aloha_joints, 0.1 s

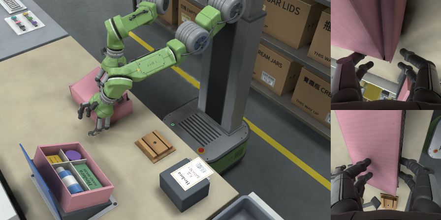R joints -27 13 45 46 33 -114 -117, 585 34 91, 21 1 -98, -98 -2 -21, 61, tips 19 -40 146, 18 37 147, -18 37 147, -18 -41 146. L joints -2 30 21 38 42 -75 -70, 730 101 42, 42 -33 -85, 3 94 -34, 60, tips 18 38 147, 18 -38 147, -18 -38 147, -18 38 146. Torso joints 733. Base. Camera 1044 967 977, -43 -56 -70, -79 61 0
[-0.028, 0.530, 0.365, 0.662, 0.726, -1.315, -1.218, 0.48, 0.018, 0.038, 0.147, 0.018, -0.038, 0.147, -0.018, -0.038, 0.147, -0.018, 0.038, 0.146, -0.471, 0.230, 0.787, 0.802, 0.568, -1.990, -2.047, 0.48, 0.019, -0.040, 0.146, 0.018, 0.037, 0.147, -0.018, 0.037, 0.147, -0.018, -0.041, 0.146, 0.733, 0.000, 0.000, 0.000]

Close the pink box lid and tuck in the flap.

[-0.028, 0.528, 0.366, 0.663, 0.727, -1.315, -1.221, 0.48, 0.018, 0.038, 0.147, 0.018, -0.038, 0.147, -0.018, -0.038, 0.147, -0.018, 0.038, 0.146, -0.457, 0.310, 0.759, 0.704, 0.632, -2.040, -2.028, 0.33, 0.019, -0.031, 0.145, 0.018, 0.028, 0.145, -0.018, 0.028, 0.145, -0.018, -0.029, 0.145, 0.733, 0.000, 0.000, 0.000]
